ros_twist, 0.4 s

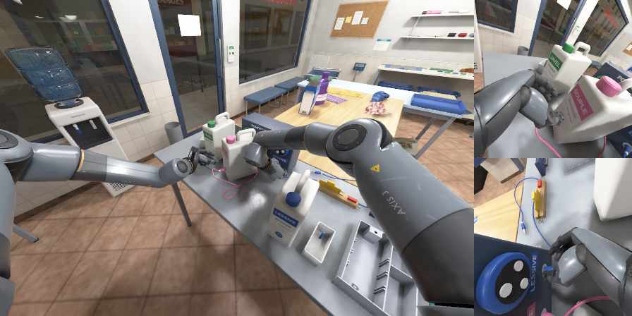R 708 -171 963, 83 -29 -48, -55 -58 -60, 33, tips 17 20 123, 26 73 124, 6 68 122, -13 40 67. L 684 136 1016, 45 -73 -51, -83 -56 8, 34, tips 18 -21 124, 26 -72 124, 6 -72 124, -13 -40 66. Base. Camera 136 4 1475, 77 3 -63, 4 -100 0

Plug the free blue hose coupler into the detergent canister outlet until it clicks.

right_twist: {linear: {x: 0.000, y: 0.000, z: 0.000}, angular: {x: 0.00, y: 0.00, z: 0.00}}
right_gripper: {position: 0.055}
right_thumb: {thumb_x: 0.003, thumb_y: -0.049, thumb_z: 0.003}
right_index: {index_x: 0.007, index_y: 0.054, index_z: 0.000}
right_middle: {middle_x: 0.000, middle_y: -0.028, middle_z: -0.092}
right_ring: {ring_x: 0.000, ring_y: 0.000, ring_z: 0.000}
left_twist: {linear: {x: 0.000, y: 0.000, z: 0.000}, angular: {x: 0.00, y: 0.00, z: 0.00}}
left_gripper: {position: 0.034}
left_thumb: {thumb_x: 0.000, thumb_y: 0.000, thumb_z: 0.000}
left_index: {index_x: 0.000, index_y: 0.000, index_z: 0.000}
left_middle: {middle_x: 0.000, middle_y: 0.000, middle_z: 0.000}
left_ring: {ring_x: 0.000, ring_y: 0.000, ring_z: 0.000}
cmd_vel: {linear: {x: 0.000, y: 0.000}, angular: {z: 0.000}}
